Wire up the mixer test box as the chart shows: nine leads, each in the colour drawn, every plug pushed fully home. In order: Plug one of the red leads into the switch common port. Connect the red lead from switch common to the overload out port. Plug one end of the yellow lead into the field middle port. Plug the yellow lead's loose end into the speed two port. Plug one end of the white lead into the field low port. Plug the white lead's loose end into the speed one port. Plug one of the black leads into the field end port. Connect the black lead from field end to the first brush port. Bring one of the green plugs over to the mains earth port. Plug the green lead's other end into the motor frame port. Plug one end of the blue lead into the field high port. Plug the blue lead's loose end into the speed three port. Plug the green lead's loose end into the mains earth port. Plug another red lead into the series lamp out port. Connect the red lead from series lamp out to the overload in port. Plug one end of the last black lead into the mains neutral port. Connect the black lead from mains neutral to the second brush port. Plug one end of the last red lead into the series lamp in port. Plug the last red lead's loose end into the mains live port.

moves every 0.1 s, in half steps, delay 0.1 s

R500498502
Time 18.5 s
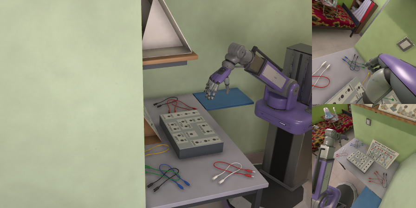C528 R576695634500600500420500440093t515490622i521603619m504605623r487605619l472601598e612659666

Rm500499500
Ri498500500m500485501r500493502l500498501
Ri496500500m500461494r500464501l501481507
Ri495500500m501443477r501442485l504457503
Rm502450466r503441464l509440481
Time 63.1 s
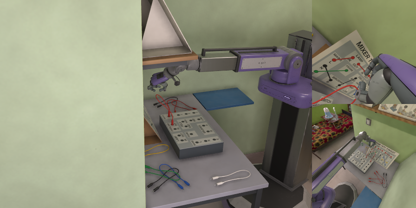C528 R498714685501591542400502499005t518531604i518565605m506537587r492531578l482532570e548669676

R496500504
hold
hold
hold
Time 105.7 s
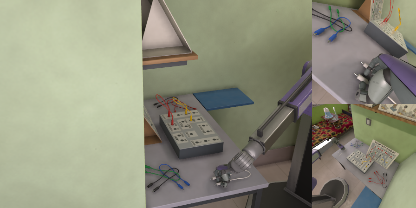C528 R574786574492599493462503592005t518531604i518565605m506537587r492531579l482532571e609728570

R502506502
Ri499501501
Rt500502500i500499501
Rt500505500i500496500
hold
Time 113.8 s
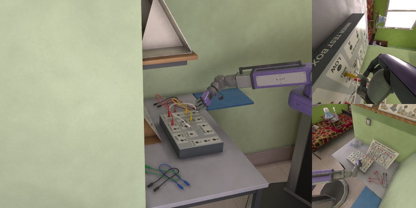C528 R554755699420560504495499400000t519538604i519557604m507533570r492529564l482531557e616716716

R502520498
hold
hold
R500498500
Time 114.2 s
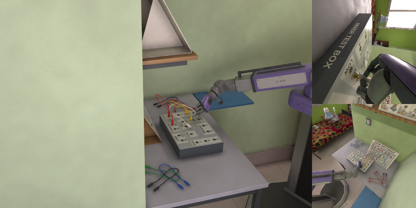C528 R555759699420560505494500400000t519538604i519557604m507533570r492529564l482531557e616718715

hold
hold
R500500498
hold
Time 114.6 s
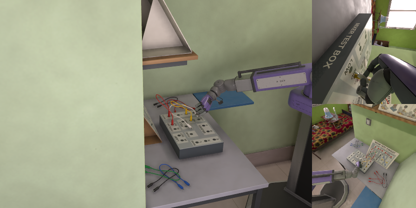C528 R554759699420560505494500400000t519538604i519557604m507533570r492529564l482531557e616718715

hold
hold
hold
hold
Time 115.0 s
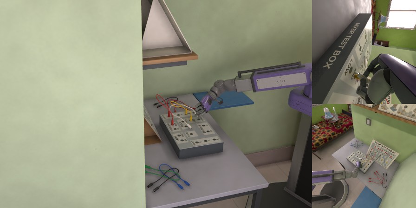C528 R554759699420560505494500400000t519538604i519557604m507533570r492529564l482531557e616718715

R500504498
R500510496
R502512496
R502510498
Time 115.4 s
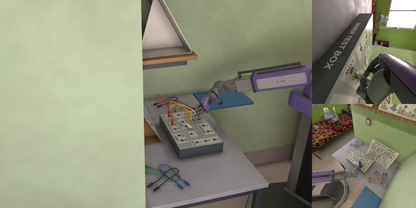C528 R554761699420560505494500400000t519538604i519557604m507533570r492529564l482531557e616720715

R500508500
R500508500
R504504498
R508500499
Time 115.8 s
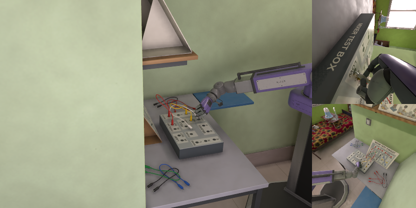C528 R554762699420560505494500400000t519538604i519557604m507533570r492529564l482531557e616721715

R512500499
R512500499
R512502499
R512504499
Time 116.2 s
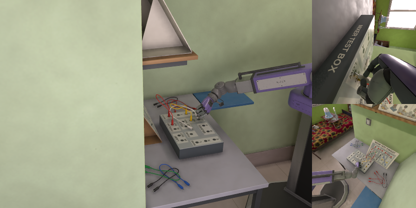C528 R556762699420560505494500400000t518538604i519556603m507533570r492529564l482531557e617720715

R514506499
R514506499
hold
hold
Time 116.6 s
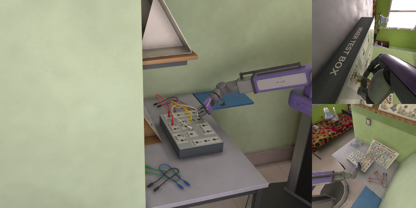C528 R559762699420560505494500400000t517538605i519556603m507533570r492529564l482531557e620721715

hold
hold
R502504498
R504508496
R504510496
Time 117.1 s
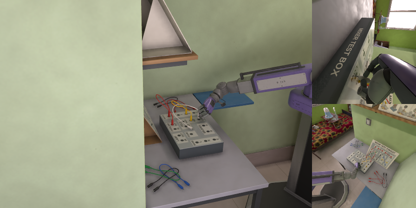C528 R559763698420560505494500400000t517537605i519556604m507533570r492529564l482531557e620721715

R502508498
R502510498
R502512498
R500514500
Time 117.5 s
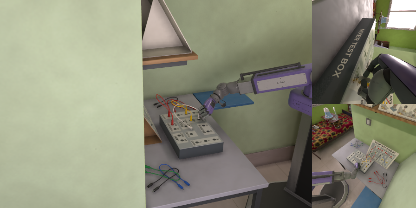C528 R559764698420560505494500400000t516538604i519557604m507533570r492529564l482531557e620722715

R498516500
Rt503519487i504483487
hold
hold
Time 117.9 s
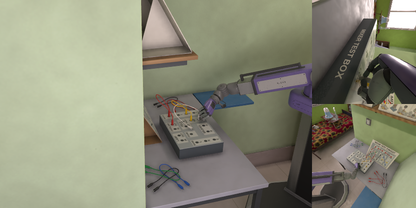C528 R559765698420560505494500400000t517538604i519557604m507533570r492529564l482531557e620723715

hold
hold
R500506500
R500508500
hold
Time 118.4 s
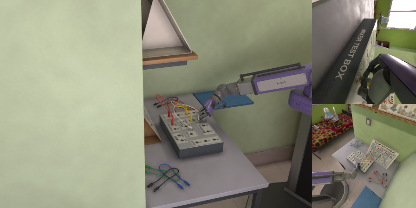C528 R560765698420560505494500400000t517537604i519557604m507533570r492529564l482531557e620723715

hold
hold
R498504500t503516490i503486490
R498502500t501506497i501494497r500500499
Rt500499500i500501500r500500501
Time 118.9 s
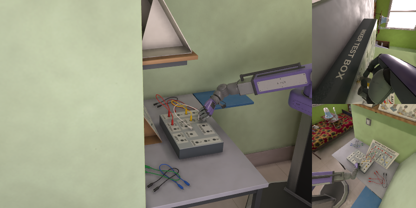C528 R560766698420560505494500400000t516537604i519557604m507533570r492529564l482531557e620723715

R502498500r499500500
R514486499t500499500r500500499
R530472497t500499500i500501501r500500499
R549456497t500497500i499504501m500500503r500500502l500500502
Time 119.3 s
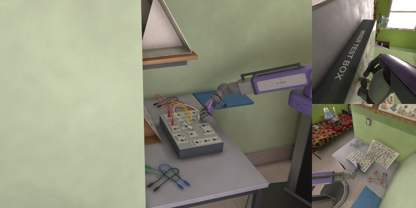C528 R564762698420560505494500400000t516536604i519558604m507533570r492528565l482531557e623721714

R553448497t501494500i499507501m500500507r500501505l500500506
R534446502498502496500t501492501i499508501m500502511r500501505l500499507
R510450505499506490500t501495501m500502507l500501508
R493446507498510478500t500498499m500501504r500501503l500501505
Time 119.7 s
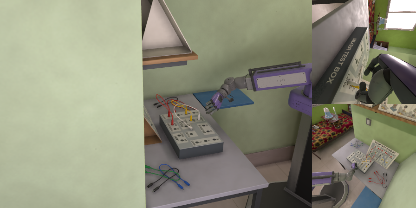C528 R570751699424564507492500400007t517528605i518567605m507534580r492529571l482530565e630711713

R490442503496516465500t500500499m500501503r500501503
R486444501492520457500r500501503l501501502
R482452498493522455500m499502505r499501503l501501502
R480462500490522457500r499501503l500501502
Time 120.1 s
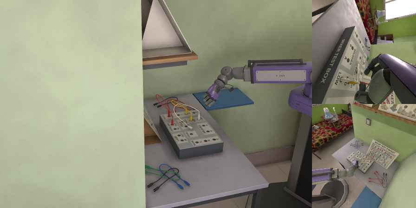C528 R567741699447584512478500403008t517528604i518567605m506536584r491531575l482532567e621696712

R478472500490520461500r500501503l500501502
R482484502491516469500m500501502r500500502l500501502
R486494501492512477500
R494500501495508487500m500500501l500500502
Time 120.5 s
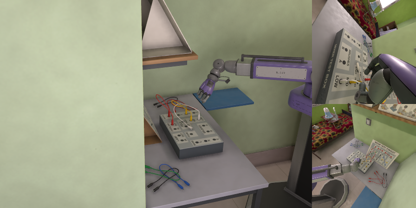C528 R565739699467594511467500405009t517528604i518567606m506537587r491531578l482533569e611689713

R498500500
hold
hold
hold
R500488498502508498500
